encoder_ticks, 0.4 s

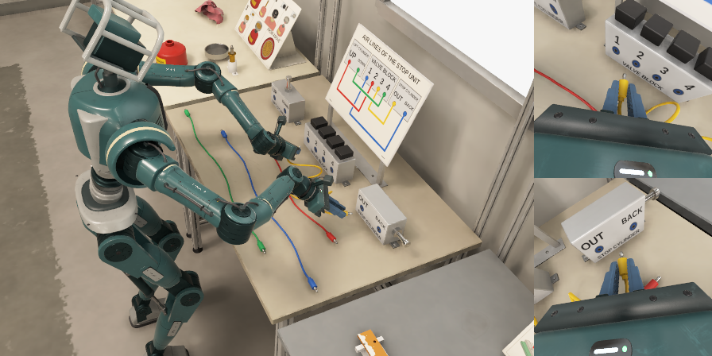R joints 72 60 -91 100 -156 62 87, 593 -376 79, 72 -32 -62, -41 -91 -1, 16. L joints 86 -13 -112 62 -134 86 113, 585 -53 81, 71 35 -61, 44 -90 0, 16. Torso joints 416. Base. Camera -78 -1340 1258, 30 68 -67, 92 -39 1
2871,2730,1009,3184,274,2752,3042,16,3025,1898,771,2756,521,3027,3332,16,416,0,0,2048

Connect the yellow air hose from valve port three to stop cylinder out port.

2859,2730,988,3112,301,2516,2890,0,2994,1884,752,2698,462,2834,3211,0,416,0,0,2048
